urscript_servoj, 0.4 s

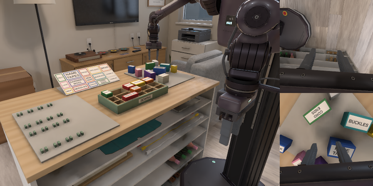R joints 53 111 -90 81 -57 17 -4, 185 -690 118, 0 1 -100, -94 34 0, 45. L joints 105 69 -115 120 -77 -1 74, 389 297 168, 0 0 -100, 91 41 0, 51. Torso joints 770. Base. Camera 737 601 467, -30 -86 -41, -94 33 0
servoj([0.9289, 1.9323, -1.5713, 1.4196, -0.9920, 0.3039, -0.0748]) # right
rq_move(151) # right
servoj([1.8307, 1.2042, -2.0125, 2.0891, -1.3521, -0.0147, 1.2892]) # left
rq_move(137) # left
set_torso([0.770])
set_base([0.000, 0.000, 0.0000])

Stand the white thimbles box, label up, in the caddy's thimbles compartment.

servoj([0.7461, 1.7816, -1.6052, 0.9467, -0.9079, 0.5912, -0.5693]) # right
servoj([1.8305, 1.2043, -2.0127, 2.0883, -1.3521, -0.0147, 1.2883]) # left
set_base([0.000, 0.000, 0.0002])
